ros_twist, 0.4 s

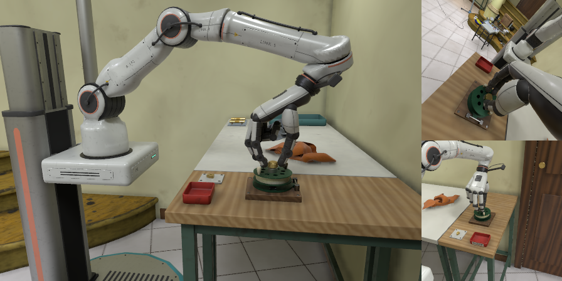R 608 -160 90, 0 0 -100, -100 1 0, 24, tips 22 43 177, 33 87 179, 9 88 178, -14 57 94, -30 55 85. Base. Camera 564 -911 310, -15 96 -22, 99 15 -2

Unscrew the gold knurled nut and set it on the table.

twist: {linear: {x: -0.001, y: 0.000, z: -0.013}, angular: {x: 0.00, y: 0.00, z: 0.04}}
gripper: {position: 0.015}
thumb: {thumb_x: 0.000, thumb_y: -0.011, thumb_z: -0.002}
index: {index_x: 0.000, index_y: -0.019, index_z: -0.002}
middle: {middle_x: 0.000, middle_y: -0.013, middle_z: 0.000}
ring: {ring_x: 0.000, ring_y: 0.000, ring_z: 0.000}
little: {little_x: 0.000, little_y: 0.000, little_z: 0.000}
cmd_vel: {linear: {x: 0.000, y: 0.000}, angular: {z: 0.000}}
